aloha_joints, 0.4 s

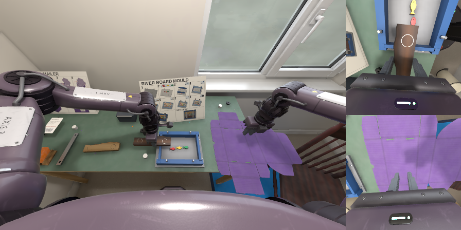R joints 110 71 -128 100 -70 3 -62, 438 -409 133, 0 0 -100, -1 -100 0, 22. L joints 94 28 -116 107 -66 -4 -103, 415 100 96, 0 1 -100, -100 1 0, 52. Torso joints 746. Base. Head 0 52. Camera 131 -2 690, 61 0 -79, 0 -100 0
[1.642, 0.493, -2.020, 1.863, -1.160, -0.061, -1.806, 0.47, 1.916, 1.240, -2.227, 1.739, -1.224, 0.050, -1.089, 0.20, 0.746, 0.000, 0.000, 0.000, 0.001, 0.909]

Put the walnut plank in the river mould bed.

[1.573, 0.176, -1.928, 1.776, -1.223, -0.073, -1.564, 0.35, 1.917, 1.240, -2.226, 1.740, -1.224, 0.050, -1.087, 0.20, 0.746, 0.000, 0.000, 0.000, 0.001, 0.909]
